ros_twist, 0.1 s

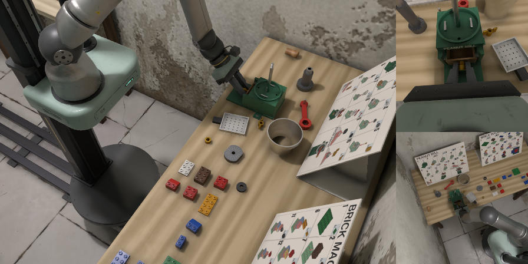R 462 321 808, 69 0 -72, -1 -100 -1, 17. Camera 787 -477 1765, -32 48 -82, 86 51 -3

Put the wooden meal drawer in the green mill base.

twist: {linear: {x: 0.061, y: 0.000, z: -0.002}, angular: {x: 0.00, y: 0.00, z: 0.00}}
gripper: {position: 0.001}
